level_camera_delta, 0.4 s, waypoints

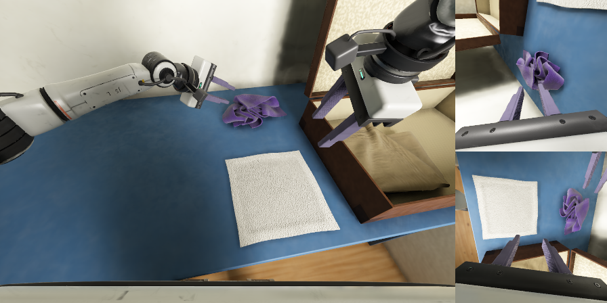R 208 266 277, 0 96 29, 0 -29 96, 60. L 0 349 531, 60 60 53, -42 80 -43, 38. Base. Head 0 52. Camera 477, 0 78 62, 100 0 0

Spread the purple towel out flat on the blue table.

R500500500500500500500 L529537524508510496500 B500500500
